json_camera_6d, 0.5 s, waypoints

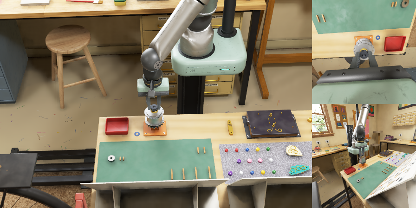R -8 7 1592, 3 70 71, -100 5 -1, 25. Base. Camera 1266, -3 -70 -71
{"arm": {"position": [-0.008, 0.007, 1.592], "rotation": [0.041, 0.709, -0.704, -0.999, 0.047, -0.011], "gripper": 0.025}, "base": [0.000, 0.000, 0.000]}

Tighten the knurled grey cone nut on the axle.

{"arm": {"position": [-0.007, 0.007, 1.592], "rotation": [0.042, 0.709, -0.704, -0.999, 0.048, -0.012], "gripper": 0.040}, "base": [0.000, 0.000, 0.000]}
